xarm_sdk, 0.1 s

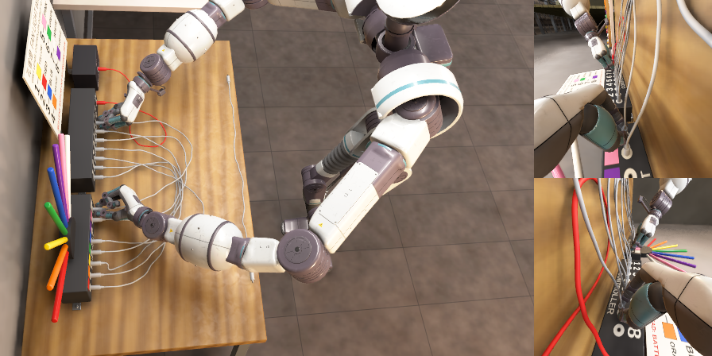R 879 -137 46, 86 5 -50, 1 99 11, 0, tips 17 48 152, 28 71 156, 9 56 78. L 878 198 46, 86 -5 -51, -1 99 -13, 0, tips 19 -45 153, 24 -72 156, 9 -56 78. Base. Camera 694 1027 1608, -19 -50 -85, -98 13 15
right.set_servo_cartesian([879.1, -136.9, 45.8, 167.1, 59.0, 168.4])
right.set_gripper_position(0)
right.move_thumb(17.0, 47.6, 152.4)
right.move_index(27.8, 71.2, 156.0)
right.move_middle(9.0, 55.7, 78.4)
left.set_servo_cartesian([878.1, 197.7, 45.6, -166.0, 58.5, -167.3])
left.set_gripper_position(0)
left.move_thumb(18.9, -45.4, 153.0)
left.move_index(23.9, -72.0, 155.9)
left.move_middle(9.0, -56.0, 77.5)
base.move(0.0, 0.0, 0.0)

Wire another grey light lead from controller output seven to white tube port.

right.set_servo_cartesian([882.2, -135.8, 46.6, 167.2, 58.9, 168.7])
right.move_thumb(30.7, 73.1, 142.4)
right.move_index(29.1, 45.1, 145.0)
right.move_middle(9.0, 55.4, 78.6)
left.set_servo_cartesian([883.1, 198.9, 45.6, -166.1, 58.6, -167.2])
left.set_gripper_position(1)
left.move_thumb(22.4, -60.0, 148.5)
left.move_index(26.4, -57.2, 151.0)
left.move_middle(9.0, -56.0, 77.8)
base.move(-0.1, 0.0, 0.0)
